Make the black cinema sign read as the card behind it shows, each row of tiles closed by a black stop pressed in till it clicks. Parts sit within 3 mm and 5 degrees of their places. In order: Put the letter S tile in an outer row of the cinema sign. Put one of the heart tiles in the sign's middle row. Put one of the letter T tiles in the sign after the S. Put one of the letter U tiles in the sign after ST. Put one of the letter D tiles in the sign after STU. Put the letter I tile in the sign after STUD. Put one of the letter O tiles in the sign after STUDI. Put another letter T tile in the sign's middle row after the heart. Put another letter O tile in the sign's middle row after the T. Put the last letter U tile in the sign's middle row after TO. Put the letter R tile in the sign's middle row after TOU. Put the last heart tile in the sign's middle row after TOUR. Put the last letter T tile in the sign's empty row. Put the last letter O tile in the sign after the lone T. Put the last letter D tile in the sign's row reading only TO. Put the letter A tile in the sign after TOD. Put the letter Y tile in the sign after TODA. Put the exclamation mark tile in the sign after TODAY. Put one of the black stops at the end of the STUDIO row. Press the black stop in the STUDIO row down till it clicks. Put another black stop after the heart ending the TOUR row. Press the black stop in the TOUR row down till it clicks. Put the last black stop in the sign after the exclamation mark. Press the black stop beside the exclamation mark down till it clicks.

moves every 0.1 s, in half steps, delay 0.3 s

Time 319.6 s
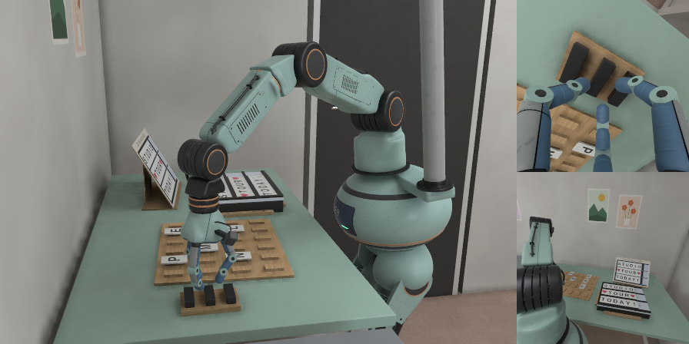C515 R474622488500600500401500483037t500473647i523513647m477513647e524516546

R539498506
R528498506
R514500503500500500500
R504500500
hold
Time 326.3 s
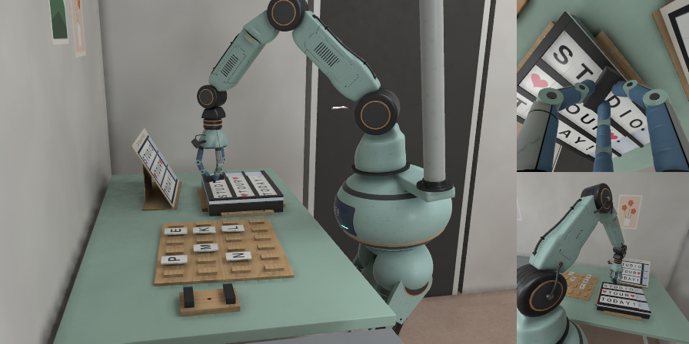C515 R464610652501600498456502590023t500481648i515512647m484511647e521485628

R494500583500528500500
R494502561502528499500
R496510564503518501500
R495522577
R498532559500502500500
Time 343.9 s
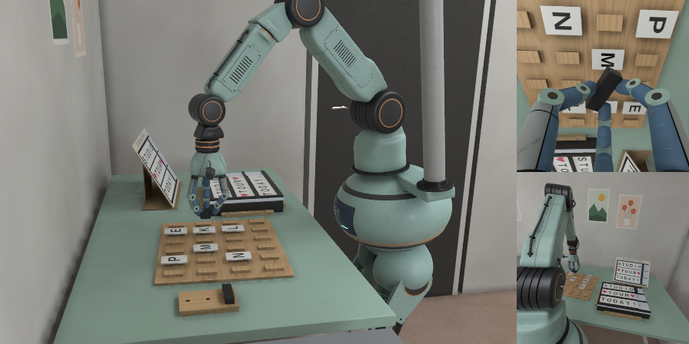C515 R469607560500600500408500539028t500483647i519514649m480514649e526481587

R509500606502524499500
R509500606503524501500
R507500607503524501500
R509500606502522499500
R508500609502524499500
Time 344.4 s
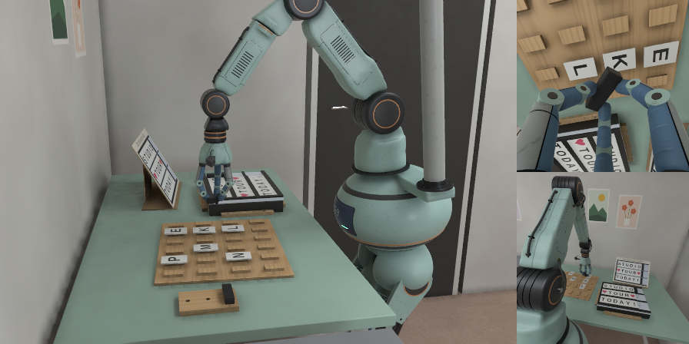C515 R472607590500600499419500559028t500483647i519515649m480514649e528477600

R508500609502524499500
R509500606500524500500
R508500604501522502500
R507500607503524501500
R507500607502524499500
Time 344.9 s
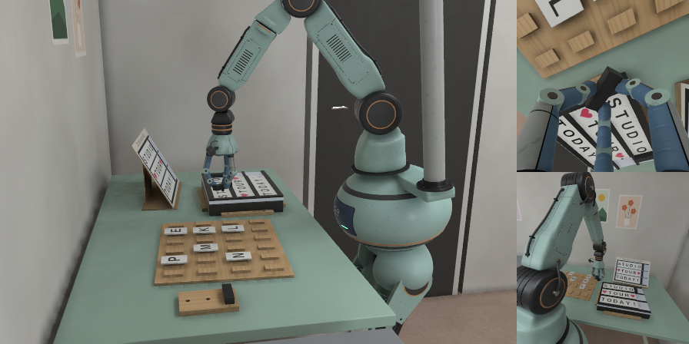C515 R474607619500600499434501575028t500483647i519515649m480514649e529476613

R507500607502524499500
R508500609502524499500
R509500606502524499500
R507500607503524501500
R509500606503524501500
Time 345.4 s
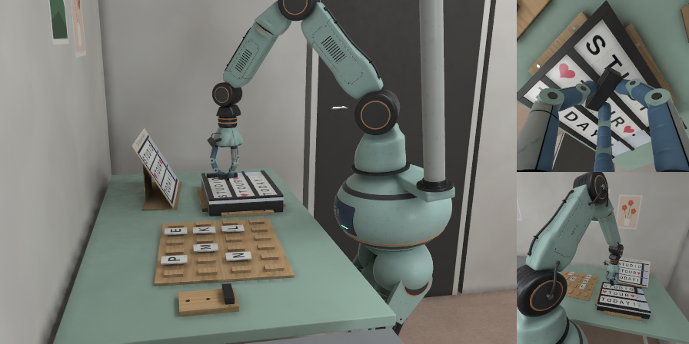C515 R476607648500600499453501588028t500483647i519515649m480514649e528478626

R507500600502524499500
R506502579502526499500
R503504560501524502500
R504516564501516502500
R506530572
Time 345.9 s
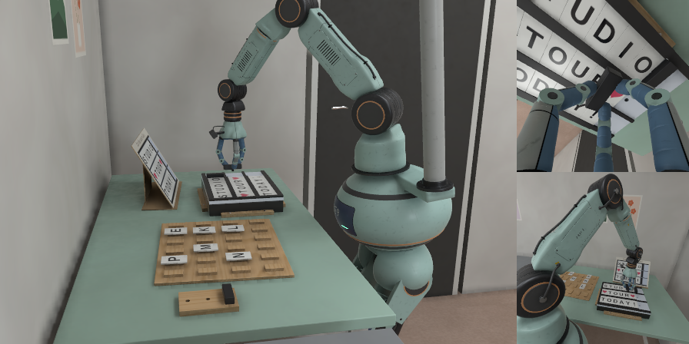C515 R479607674500600500472501596028t500483647i519515649m480514649e528482637

R505540552
R500538519
R498524501
hold
hold
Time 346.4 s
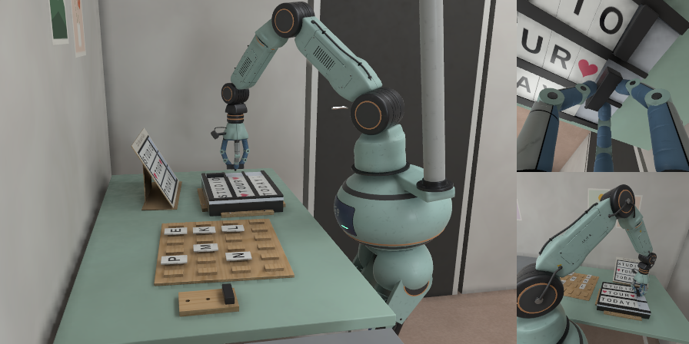C515 R480614691500600499483501599028t500483647i519515649m480514649e525491648

hold
R502500499507500500500
R501502497518500502500
R501504497518498502500
R499506498
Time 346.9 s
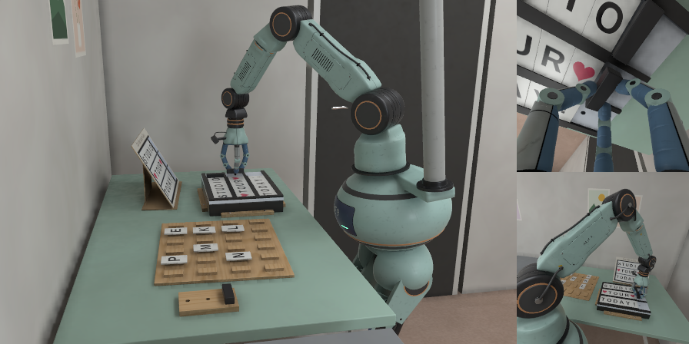C515 R480616691500600501483499599028t500483647i519515649m480514649e525491648

R498506501
R500508500
R500510500
R500510500
R500510500
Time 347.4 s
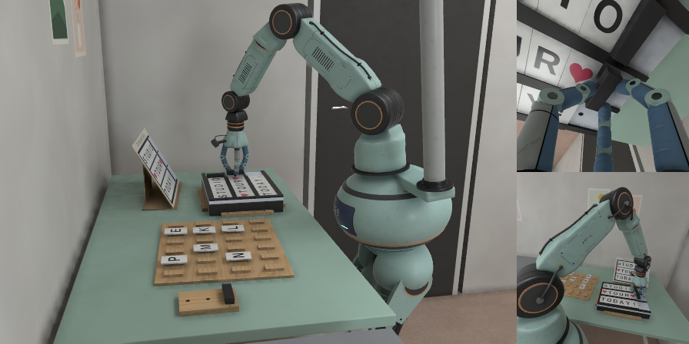C515 R480618691499600510483490598028t500483647i519515649m480514649e524490646

hold
R500500500
Rt500508496
hold
hold
Rt500509497
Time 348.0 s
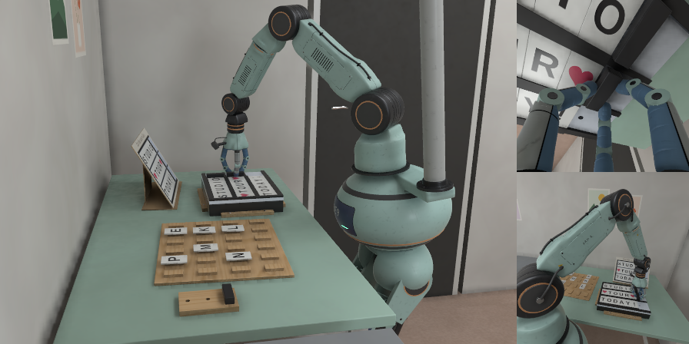C515 R480619691499600510483490598028t500483647i519515649m480515649e524491646

hold
Rt500502498i503501500m497502500
Rt500496499i504502500m496502500
hold
Rt500496499i504502500m495501500
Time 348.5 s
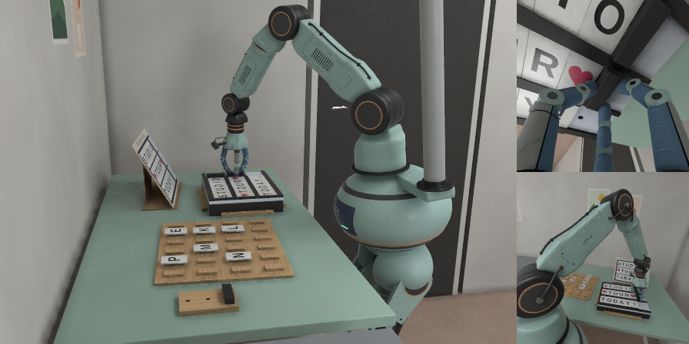C515 R480619691499600510483490598028t500483647i519515649m480515649e524491646

Rt500496499i502500499m498500499
Rt500494500i502499499m498499499
Rt500495501i502499499m499499499
Ri502499499m499499499
hold
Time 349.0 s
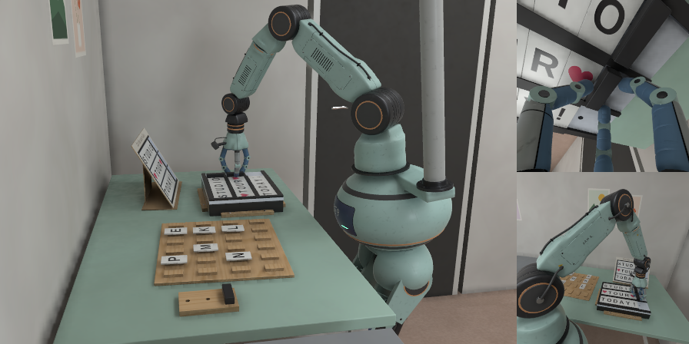C515 R480619691499600510483490598038t500477646i524517648m475517648e524491646

hold
Rt500498501
R500496500
R499482503
R501474502497500499500
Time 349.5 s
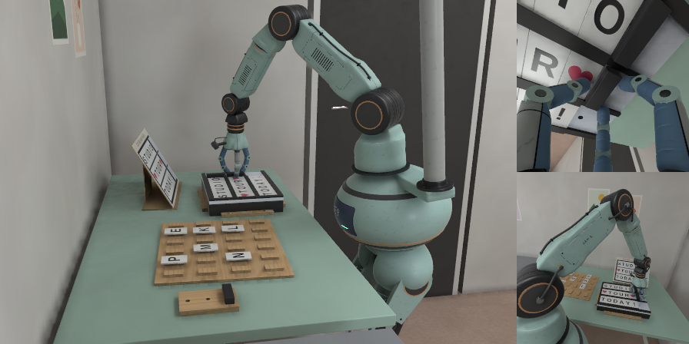C515 R480619691499600510483490598041t500474646i526516647m474516647e524491646

R503482486487500499500t500501500
R504496476483498499500
R502508484487498499500
R501512494
R500512500
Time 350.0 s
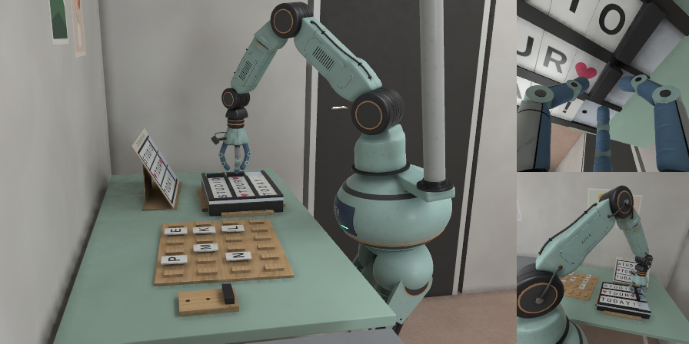C515 R480616688499600503482497598042t500473647i526515647m474515647e525489646

R500512500
R500518500i501500500m499500500
R500522500
Rt500500499
Rm500501501
